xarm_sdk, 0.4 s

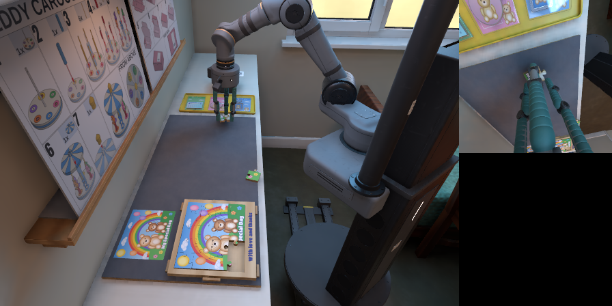R 516 220 49, 0 0 -100, -18 -98 0, 46. Base. Camera -301 779 633, 64 -46 -61, -58 -82 1
arm.set_servo_cartesian([515.7, 220.0, 49.4, -179.8, -0.2, -10.4])
arm.set_gripper_position(303)
base.move(0.0, 0.0, 0.0)

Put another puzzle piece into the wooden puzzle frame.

arm.set_servo_cartesian([422.9, 279.0, 52.3, -179.7, 0.3, 21.4])
arm.set_gripper_position(241)
base.move(-0.1, 0.1, 0.0)
